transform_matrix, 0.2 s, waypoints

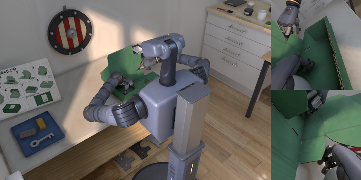R 657 -314 33, 57 13 -81, 16 95 27, 25, tips 16 19 107, 16 75 108, 6 44 74, -10 40 66, -21 39 60. L 529 -89 14, 2 -2 -100, -37 93 -2, 96, tips 15 10 124, 21 -102 125, 4 -104 124, -12 -104 122, -28 -102 103. Base. Camera -621 634 1143, 64 -43 -64, -58 -81 -3
right matrix: -0.804 0.159 0.573 0.657 0.282 0.951 0.131 -0.314 -0.524 0.266 -0.809 0.033; gripper: 0.025; thumb: 0.016 0.019 0.107; index: 0.016 0.075 0.108; middle: 0.006 0.044 0.074; ring: -0.010 0.040 0.066; little: -0.021 0.039 0.060
left matrix: -0.927 -0.374 0.017 0.529 -0.375 0.927 -0.019 -0.089 -0.009 -0.024 -1.000 0.014; gripper: 0.096; thumb: 0.015 0.010 0.124; index: 0.021 -0.102 0.125; middle: 0.004 -0.104 0.124; ring: -0.012 -0.104 0.122; little: -0.028 -0.102 0.103
base: 0.000 0.000 0.000

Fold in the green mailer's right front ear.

right matrix: -0.806 0.155 0.571 0.650 0.278 0.951 0.135 -0.315 -0.522 0.268 -0.810 0.028; gripper: 0.024; ring: -0.010 0.039 0.066; little: -0.021 0.038 0.060
left matrix: -0.927 -0.376 -0.004 0.528 -0.376 0.927 -0.004 -0.086 0.005 -0.002 -1.000 0.000; gripper: 0.095; thumb: 0.015 0.007 0.125; index: 0.021 -0.101 0.125; middle: 0.004 -0.103 0.125
base: 0.000 0.000 -0.001
